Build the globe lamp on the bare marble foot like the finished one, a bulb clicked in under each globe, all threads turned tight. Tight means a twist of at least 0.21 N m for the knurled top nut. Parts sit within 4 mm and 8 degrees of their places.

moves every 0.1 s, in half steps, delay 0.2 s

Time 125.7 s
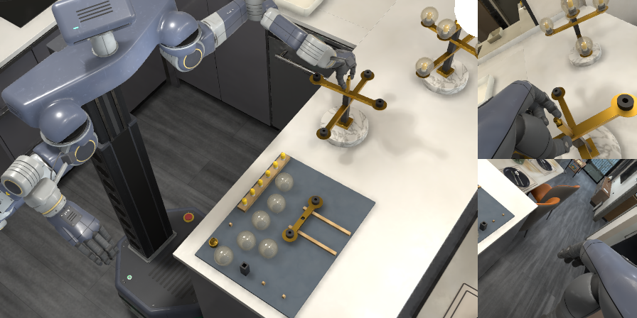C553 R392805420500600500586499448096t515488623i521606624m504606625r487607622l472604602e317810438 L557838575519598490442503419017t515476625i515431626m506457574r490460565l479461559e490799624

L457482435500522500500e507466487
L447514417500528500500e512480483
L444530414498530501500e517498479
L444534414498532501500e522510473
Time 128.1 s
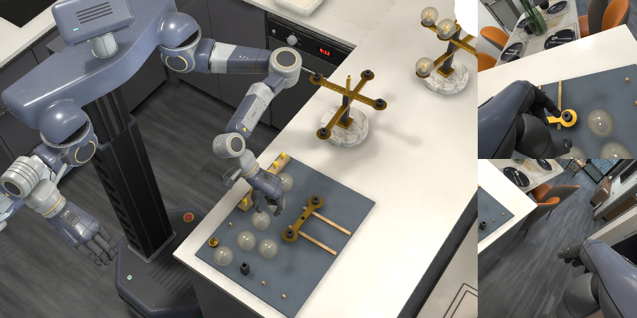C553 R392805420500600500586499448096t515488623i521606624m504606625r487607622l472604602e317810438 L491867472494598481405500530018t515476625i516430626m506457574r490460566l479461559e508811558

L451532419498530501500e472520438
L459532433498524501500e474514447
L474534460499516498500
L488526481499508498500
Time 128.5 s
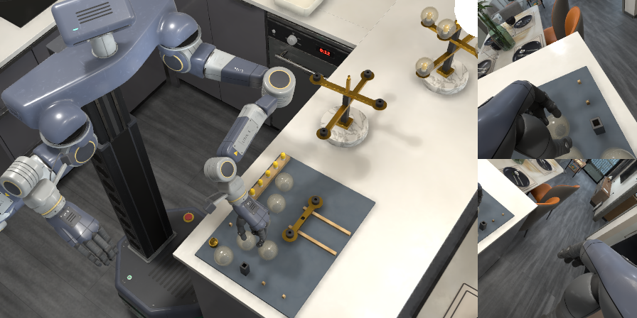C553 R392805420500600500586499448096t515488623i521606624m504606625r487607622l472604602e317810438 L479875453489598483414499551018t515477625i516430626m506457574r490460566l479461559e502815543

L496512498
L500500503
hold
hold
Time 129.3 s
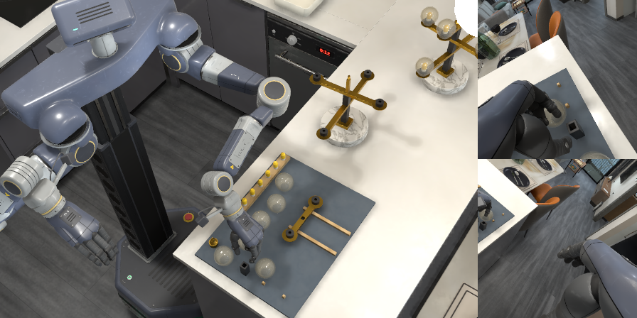C553 R392805420500600500586499448096t515488623i521606624m504606625r487607622l472604602e317810438 L475880447488598483418500557018t515477625i516430626m506457574r490460566l479461559e499817539

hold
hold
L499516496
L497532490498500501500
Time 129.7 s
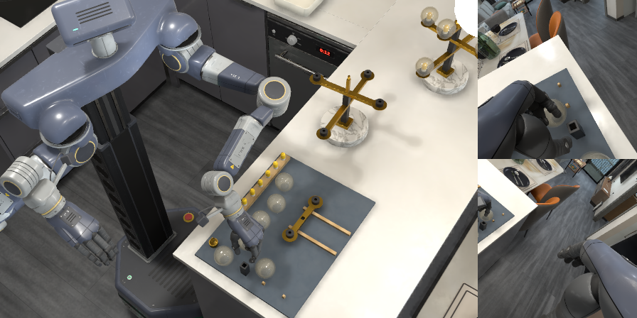C553 R392805420500600500586499448096t515488623i521606624m504606625r487607622l472604602e317810438 L475880447488598483418500557018t515477625i516430626m506457574r490460566l479461559e499817539

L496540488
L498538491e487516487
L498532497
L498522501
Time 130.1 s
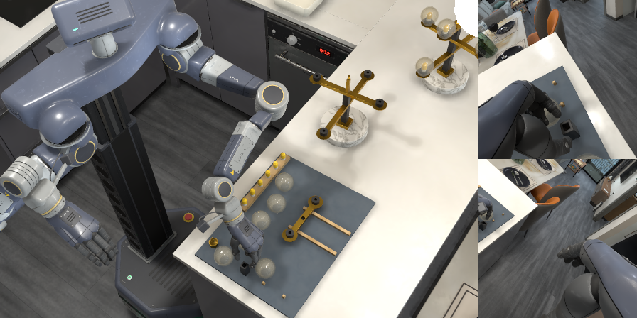C553 R392805420500600500586499448096t515488623i521606624m504606625r487607622l472604602e317810438 L475886445488598483418500557018t515477625i516430626m506457574r490460566l479461559e497821537

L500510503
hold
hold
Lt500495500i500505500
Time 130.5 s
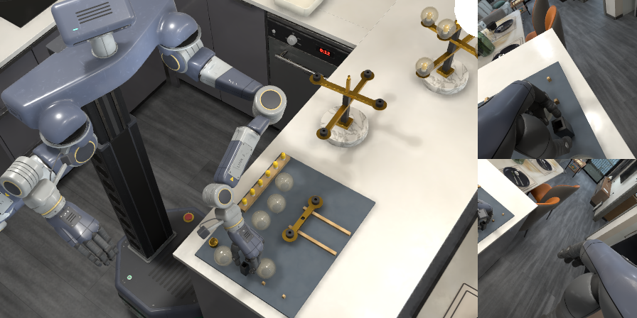C553 R392805420500600500586499448096t515488623i521606624m504606625r487607622l472604602e317810438 L475891444488598483418500557018t515477625i516430626m506457574r490460566l479461559e496823536

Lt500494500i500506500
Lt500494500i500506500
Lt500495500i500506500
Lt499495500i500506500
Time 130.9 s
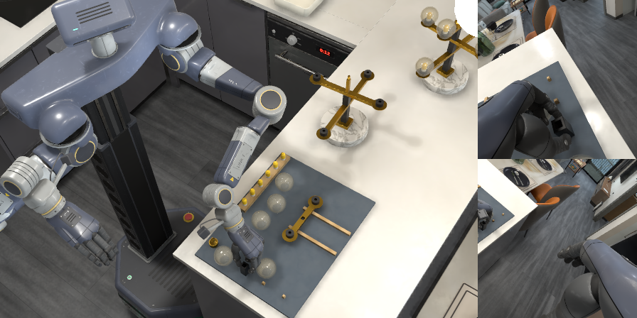C553 R392805420500600500586499448096t515488623i521606624m504606625r487607622l472604602e317810438 L475892444488598483418500557011t515472625i516434626m506457574r490460566l479461559e496823536

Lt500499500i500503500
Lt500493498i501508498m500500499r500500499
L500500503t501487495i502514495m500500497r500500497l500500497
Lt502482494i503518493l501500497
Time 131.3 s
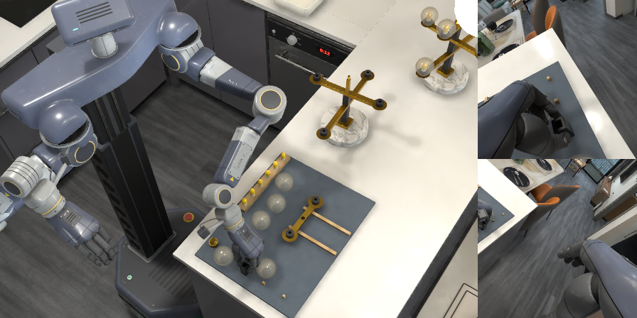C553 R392805420500600500586499448096t515488623i521606624m504606625r487607622l472604602e317810438 L475891444488598483418500557008t515470625i515438626m506457574r490460566l479461559e496823536

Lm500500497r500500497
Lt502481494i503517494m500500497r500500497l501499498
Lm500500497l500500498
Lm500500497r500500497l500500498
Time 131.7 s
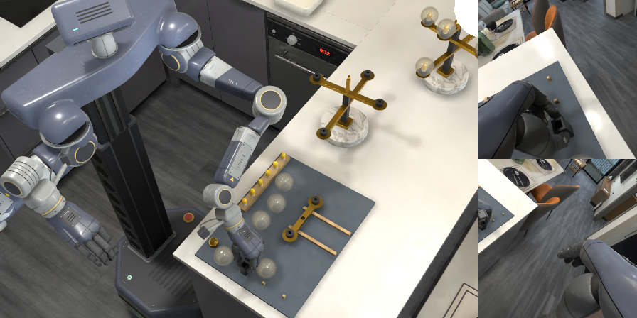C553 R392805420500600500586499448096t515488623i521606624m504606625r487607622l472604602e317810438 L475892444488598483418500557006t515469624i516440626m506456570r490460562l479460556e496823536

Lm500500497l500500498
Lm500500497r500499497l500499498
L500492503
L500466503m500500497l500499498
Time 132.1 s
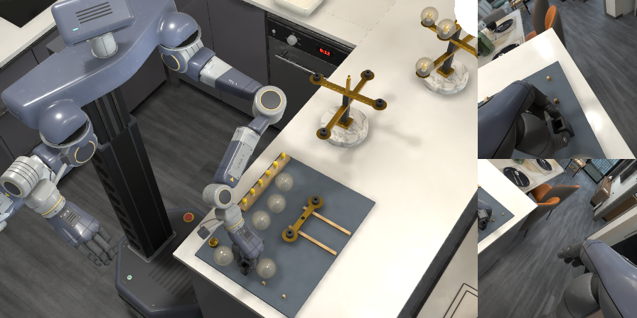C553 R392805420500600500586499448096t515488623i521606624m504606625r487607622l472604602e317810438 L475892444488598483418500557006t515469624i516439626m506456567r490460559l479460554e496823536

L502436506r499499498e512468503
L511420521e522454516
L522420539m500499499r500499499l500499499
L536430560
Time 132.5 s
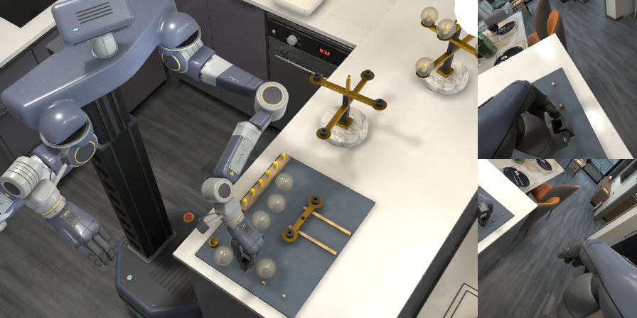C553 R392805420500600500586499448096t515488623i521606624m504606625r487607622l472604602e317810438 L475882445488598483418500557006t515469624i516439626m507456564r490458556l478459551e498820537

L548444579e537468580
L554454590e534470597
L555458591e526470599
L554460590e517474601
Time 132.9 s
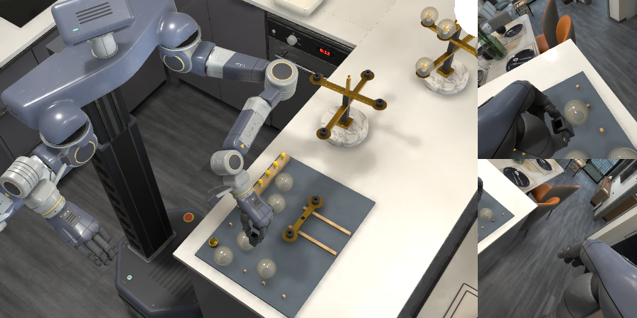C553 R392805420501600500586499448096t515488623i521606624m504606625r487607622l472604602e317810438 L484868458488598482418500557006t515469624i516439626m507455563r490458556l478458551e505811550

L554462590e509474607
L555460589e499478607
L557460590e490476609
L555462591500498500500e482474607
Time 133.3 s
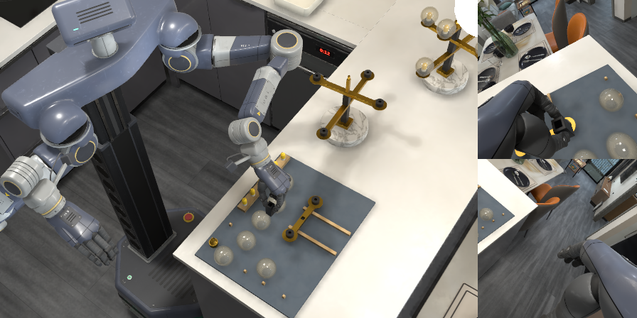C553 R392805420501600500586499448096t515488623i521606624m504606625r487607622l472604602e317810438 L496860478488598482418500557006t515469624i516439626m507455563r490458556l478458551e510805573

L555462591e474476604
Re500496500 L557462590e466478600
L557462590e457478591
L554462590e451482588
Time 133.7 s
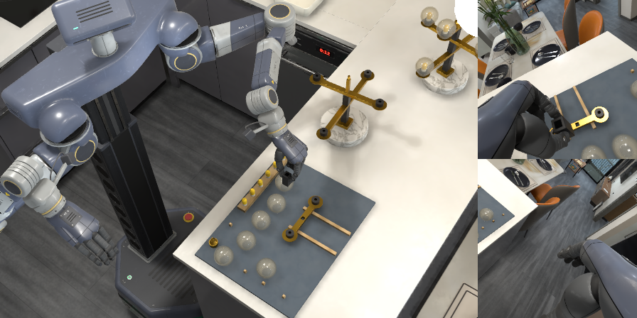C553 R392804420500600500586499448096t515488623i521606624m504606625r487607622l472604602e317810438 L509851497488598482417500556006t515469624i516439626m507455563r490458556l478458551e506800597

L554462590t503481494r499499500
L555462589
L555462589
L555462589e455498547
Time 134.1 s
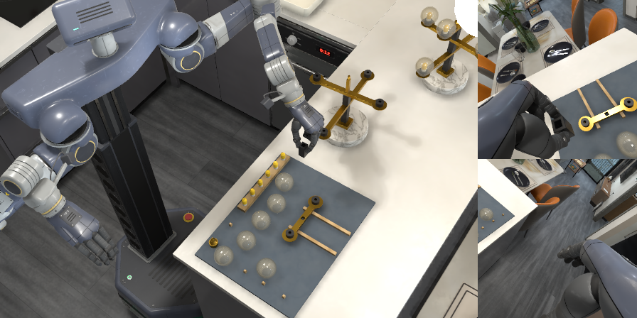C553 R392804420500600500586499448096t515488623i521606624m504606625r487607622l472604602e317810438 L522843516488598482417500556006t515469624i516439626m507455563r490457556l478458551e496797617

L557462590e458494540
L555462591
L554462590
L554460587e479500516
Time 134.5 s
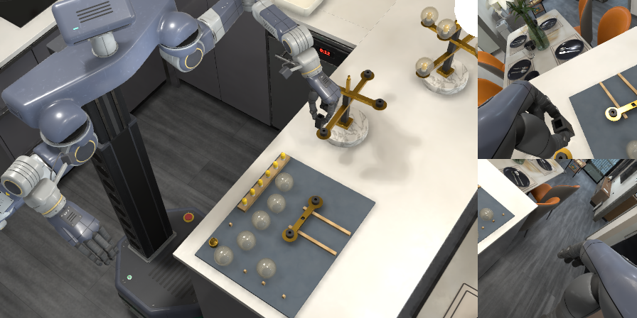C553 R392805420500600500586500448096t515488623i521606624m504606625r487607622l472604602e317810438 L534835535488598482417500556006t516468624i516439626m507455563r490457556l478458551e485796629

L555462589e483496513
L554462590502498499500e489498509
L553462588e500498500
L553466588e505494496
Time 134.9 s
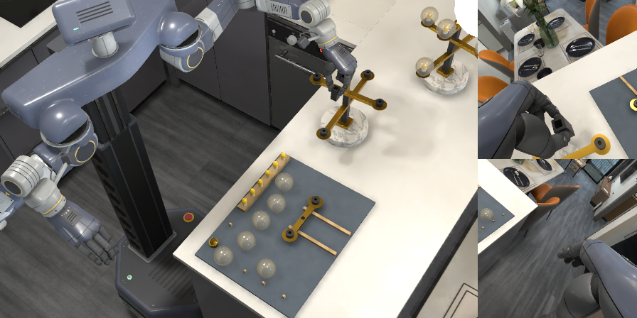C553 R392804420500600500586499448096t515488623i521606624m504606625r487607622l472604602e317810438 L547827554488598482417500556006t516468624i516439626m507455563r490457556l478458551e480797633

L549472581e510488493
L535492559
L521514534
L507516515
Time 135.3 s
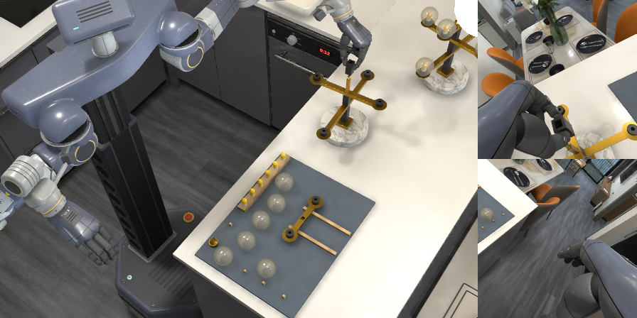C553 R392805420500600500586499448096t515488623i521606624m504606625r487607622l472604602e317810438 L559820572488598482417500556006t516468624i516439626m507455563r490457556l478458551e480796633

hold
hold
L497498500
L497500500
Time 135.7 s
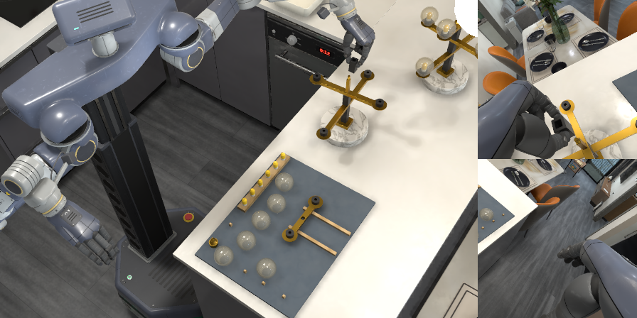C553 R392804420500600500586500448096t515488623i521606624m504606625r487607622l472604602e317810438 L560823575488598482417500556006t516468624i516439626m507455563r490457556l478458551e480798633

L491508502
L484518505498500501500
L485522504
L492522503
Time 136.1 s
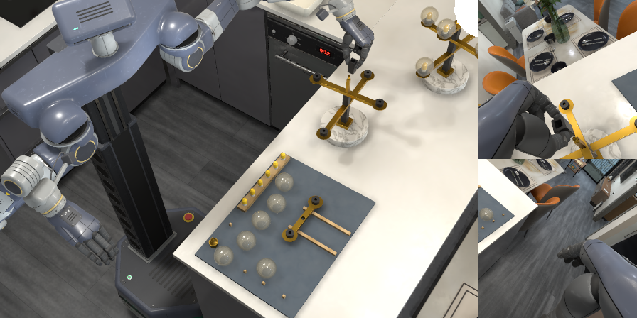C553 R392805420500600500586500448096t515488623i521606624m504606625r487607622l472604602e317810438 L559825575488598482417500556006t516468624i516439626m507455563r490457556l478458551e480799633

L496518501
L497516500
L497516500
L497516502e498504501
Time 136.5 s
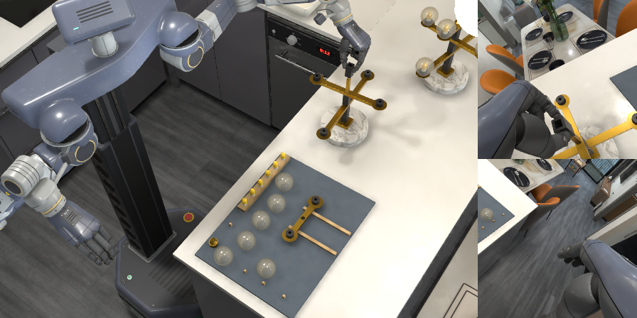C553 R392804420500600500586499448096t515488623i521606624m504606625r487607622l472604602e317810438 L558829575488598482417500556006t516468624i516439626m507455563r490457556l478458551e478802635

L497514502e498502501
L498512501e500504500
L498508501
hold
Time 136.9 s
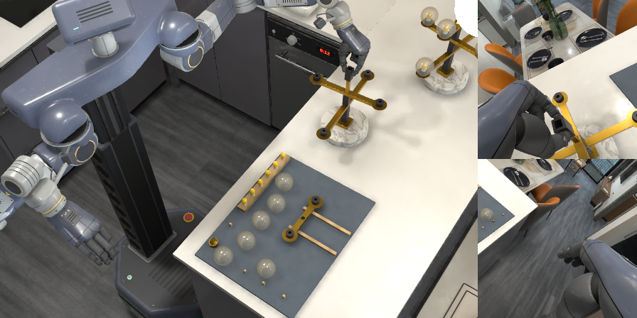C553 R392805420500600500586499448096t515488623i521606624m504606625r487607622l472604602e317810438 L558833576488598482417500556006t516468624i516439626m507455563r490457556l478458551e477804635

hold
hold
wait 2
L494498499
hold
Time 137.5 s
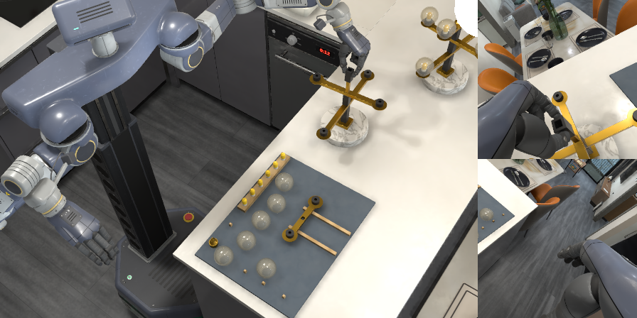C553 R392804420500600500586499448096t515488623i521606624m504606625r487607622l472604602e317810438 L558834576488598482417500556006t516468624i516439626m507455563r490457556l478458551e477804635

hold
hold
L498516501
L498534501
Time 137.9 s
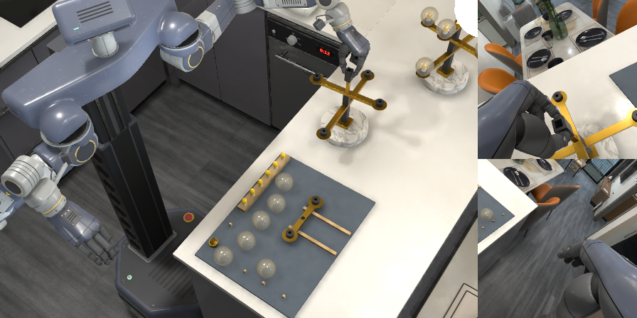C553 R392804420500600500586500448096t515488623i521606624m504606625r487607622l472604602e317810438 L558834575488598482417500556006t516468624i516439626m507455563r490457556l478458551e477804635

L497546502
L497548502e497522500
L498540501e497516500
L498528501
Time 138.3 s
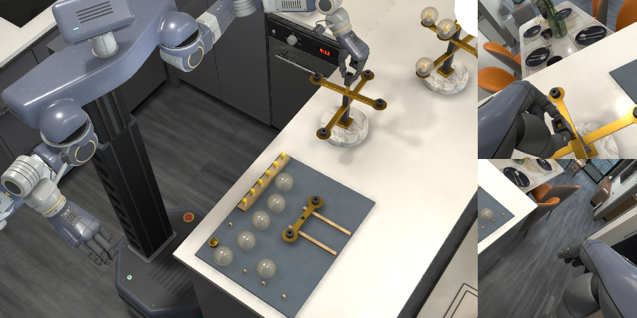C553 R392804420500600500586499448096t515488623i521606624m504606625r487607622l472604602e317810438 L558840576488598482417500556006t516468624i516439626m507455563r490457556l478458551e476808635

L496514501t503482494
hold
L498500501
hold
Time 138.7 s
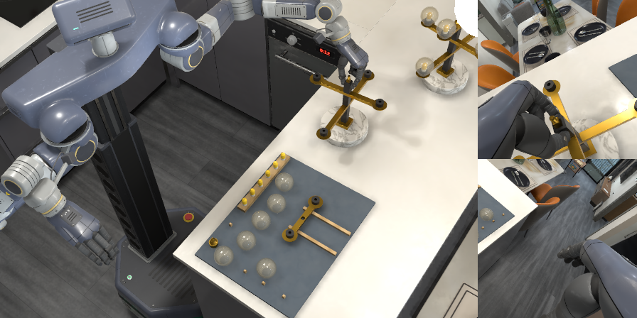C553 R392805420500600500586499448096t515488623i521606624m504606625r487607622l472604602e317810438 L558847576488598482417500556006t516468624i516439626m507455563r490457556l478458551e476811635

Lt502487496i502513495
Lt500495499i500505499
Lt500501500i500499500
Lt500502500i500498500
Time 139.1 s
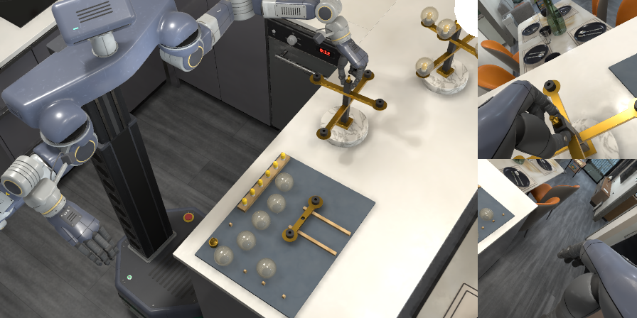C553 R392805420500600500586499448096t515488623i521606624m504606625r487607622l472604602e317810438 L558847576488598482417500556007t517469624i516439626m507455563r490457556l478458551e476811635

L500500503t500503500i500497500
Lt500504500i500496500
Lt499507500i499493500m500501505r500502503l500502503
Lt499504500m500502507r500502506l501503505
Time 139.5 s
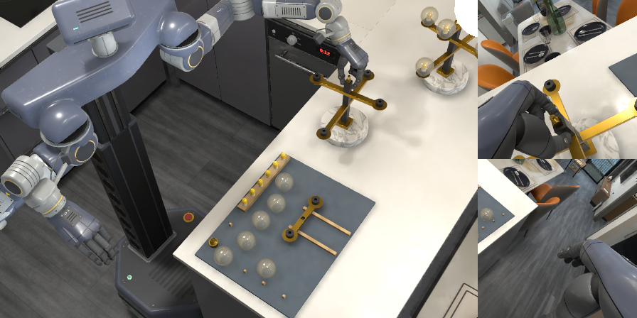C553 R392805420500600500586500448096t515488623i521606624m504606625r487607622l472604602e317810438 L558847576488598482417500556012t517472625i516435626m507455563r490457556l478458551e476811635

Lm500502507r500502506l500501503
Lm500500503r500500502l501501505
Lt499500500m500500502r500500502
Lm500500502r500500502l501501504
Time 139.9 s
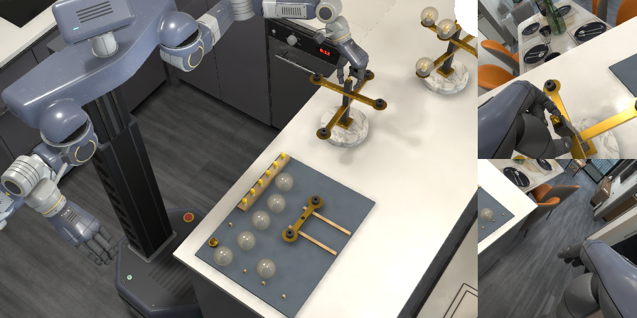C553 R392804420500600500586499448096t515488623i521606624m504606625r487607622l472604602e317810438 L558847576488598482417500556018t516477625i515429626m507457570r490460562l478460555e476811635

L497492500
L497466500m500500502r500500502
L497436500r500500502
L495412496m500499502e509452498
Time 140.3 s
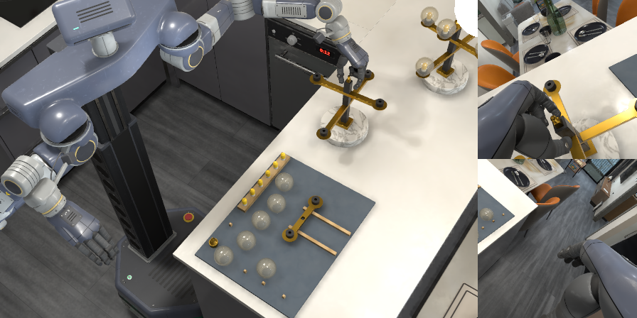C553 R392804420500600500586500448096t515488623i521606624m504606625r487607622l472604602e317810438 L558844576488598482417500556018t515477625i515429626m507457572r490460564l479461559e476810635

L492412486t500499500i500502500e510446497
L482456453502502499500e514468492
L472510421503502498500e512494493
L468540406505502496500
